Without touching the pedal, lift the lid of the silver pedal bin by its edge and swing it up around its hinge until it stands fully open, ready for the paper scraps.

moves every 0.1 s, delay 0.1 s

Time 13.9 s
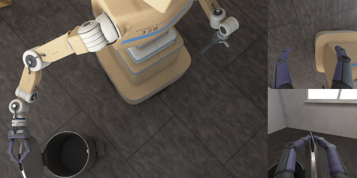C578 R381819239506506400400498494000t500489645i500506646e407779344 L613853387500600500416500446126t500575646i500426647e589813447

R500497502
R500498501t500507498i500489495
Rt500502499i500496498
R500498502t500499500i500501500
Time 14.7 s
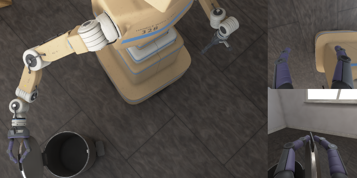C578 R381819239505506400400498495010t500484645i500511646e407780344 L614853387500600500416500446126t500575646i500426647e589813447

Ri500504500
R500497501t500496500i500508500
R499491505t500488500i500514500
R499484510
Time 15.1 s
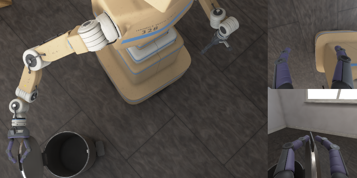C578 R380818239505506400400498495023t500480646i500519646e406778345 L614853387500600500416500446126t500575646i500426647e589813447

R498477521
R497473530499499500500e489480535
R497475537498499500500e494485541
R498476540498499500500e499488544
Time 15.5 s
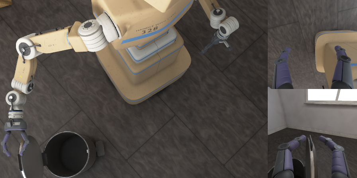C578 R379810248505506400400499495037t500473645i500527646e402771354 L614853387500600500416500446126t500575646i500426647e589813447

R500480541498498500500e503491542
R500483541497498500500e507495539
R500487535e508498531
R500490528498498500500e508499525
